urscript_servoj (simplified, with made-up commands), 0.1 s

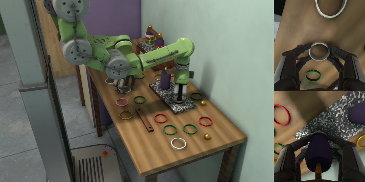R joints -8 -1 44 57 136 124 76, 519 -137 854, -1 0 -100, 36 93 0, 37, tips 19 -26 145, 18 27 146, -18 24 145, -18 -26 146. L joints -38 -37 43 92 139 121 37, 284 35 815, 0 0 -100, 76 65 0, 43, tips 19 29 146, 18 -30 146, -18 -30 146, -18 29 146. Torso joints 771. Base. Camera 108 -1111 1617, 17 80 -58, 98 -22 -2
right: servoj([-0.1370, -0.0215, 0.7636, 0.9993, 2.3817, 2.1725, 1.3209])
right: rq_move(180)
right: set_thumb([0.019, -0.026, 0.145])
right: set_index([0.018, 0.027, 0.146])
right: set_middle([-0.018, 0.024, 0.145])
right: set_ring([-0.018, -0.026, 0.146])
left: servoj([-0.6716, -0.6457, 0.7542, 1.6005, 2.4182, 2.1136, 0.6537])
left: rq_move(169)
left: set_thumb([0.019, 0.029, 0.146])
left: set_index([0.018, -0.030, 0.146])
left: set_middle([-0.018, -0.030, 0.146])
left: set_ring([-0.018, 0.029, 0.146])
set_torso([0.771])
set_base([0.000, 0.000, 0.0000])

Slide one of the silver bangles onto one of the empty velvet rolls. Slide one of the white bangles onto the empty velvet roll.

right: servoj([-0.1369, -0.0213, 0.7616, 0.9997, 2.3845, 2.1685, 1.3220])
right: rq_move(211)
right: set_thumb([0.018, -0.016, 0.142])
right: set_index([0.018, 0.008, 0.140])
right: set_middle([-0.018, 0.009, 0.140])
right: set_ring([-0.018, -0.007, 0.139])
left: servoj([-0.6712, -0.6462, 0.7566, 1.5993, 2.4152, 2.1182, 0.6504])
left: rq_move(199)
left: set_thumb([0.018, 0.015, 0.142])
left: set_index([0.018, -0.008, 0.140])
left: set_middle([-0.018, -0.008, 0.140])
left: set_ring([-0.018, 0.009, 0.140])
set_base([0.000, 0.000, 0.0003])
